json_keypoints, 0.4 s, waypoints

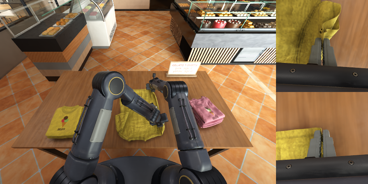R 755 -127 835, 54 -2 -84, 0 -100 2, 4. L 408 -170 862, 22 -41 -88, 7 -90 44, 3. Base. Head 0 49. Camera 52 -1 1593, 66 0 -75, 0 -100 0
{"right": {"points": [690.9, -125.2, 936.2, 755.1, -115.2, 834.6, 755.2, -138.9, 835.1]}, "left": {"points": [381.0, -120.6, 967.8, 408.5, -180.3, 866.7, 406.8, -159.7, 856.7]}, "base": [0.0, 0.0, 0.000], "head": [0.000, 0.850]}

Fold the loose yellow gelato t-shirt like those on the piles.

{"right": {"points": [689.5, -102.7, 949.7, 755.2, -100.9, 848.7, 755.3, -122.4, 850.7]}, "left": {"points": [351.0, -108.3, 1019.4, 394.9, -154.7, 917.2, 391.3, -136.6, 909.5]}, "head": [0.002, 0.850]}
